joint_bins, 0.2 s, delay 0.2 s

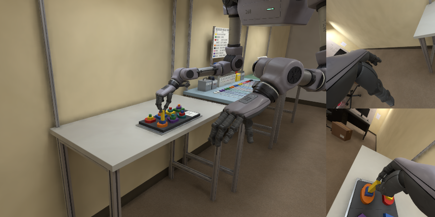R joints -14 2 100 13 -41 -10, 417 -255 964, 13 8 -99, 98 11 14, 1, tips 15 39 123, 22 61 126, 5 49 124, -12 43 56, -28 41 50. L joints -3 20 105 22 -58 -7, 493 358 1074, 12 3 -99, -98 18 -11, 96, tips 15 12 123, 26 -105 124, 5 -106 125, -16 -106 122, -40 -102 103. Torso joints 726. Base. Camera 908 787 1340, -41 -86 -31, -91 42 2

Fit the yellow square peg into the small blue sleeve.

129 128 124 129 131 127 0 128 128 128 128 128 128 128 128 128 128 128 128 128 128 128 128 128 128 128 128 128 255 128 128 128 128 128 128 128 128 128 128 128 128 128 128 128 128 128 128 128
